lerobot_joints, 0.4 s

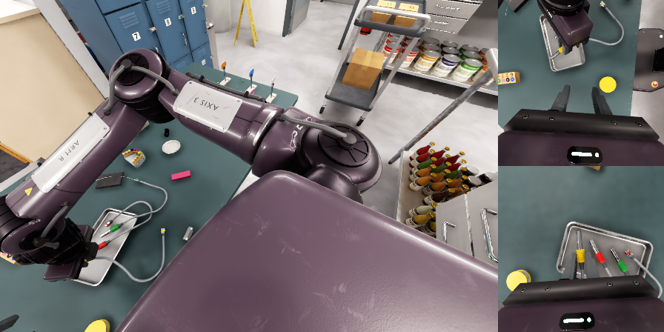R joints 96 2 -113 85 -52 -8 135, 508 111 61, 29 23 -93, 62 -78 0, 15. L joints 98 74 -99 121 -66 8 47, 436 225 146, 16 -35 -92, -99 -1 -17, 42. Torso joints 611. Base. Camera 92 -58 610, 29 -49 -83, -86 -51 0
{"right_j1.pos": 95.6, "right_j2.pos": 2.0, "right_j3.pos": -112.8, "right_j4.pos": 85.4, "right_j5.pos": -52.3, "right_j6.pos": -8.4, "right_j7.pos": 135.1, "right_grip.pos": 13, "left_j1.pos": 97.9, "left_j2.pos": 74.3, "left_j3.pos": -98.8, "left_j4.pos": 121.4, "left_j5.pos": -66.4, "left_j6.pos": 7.7, "left_j7.pos": 47.4, "left_grip.pos": 38, "t1.pos": 611.0, "forward.pos": 0.0, "left.pos": 0.0, "turn_left.pos": 0.0}

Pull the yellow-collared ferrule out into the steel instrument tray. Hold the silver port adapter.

{"right_j1.pos": 94.7, "right_j2.pos": 1.4, "right_j3.pos": -113.2, "right_j4.pos": 83.9, "right_j5.pos": -51.5, "right_j6.pos": -8.5, "right_j7.pos": 134.2, "right_grip.pos": 0, "left_j1.pos": 97.9, "left_j2.pos": 74.3, "left_j3.pos": -98.8, "left_j4.pos": 121.4, "left_j5.pos": -66.4, "left_j6.pos": 7.7, "left_j7.pos": 47.4, "left_grip.pos": 38, "t1.pos": 611.1, "forward.pos": 0.1, "left.pos": -0.2, "turn_left.pos": 0.0}
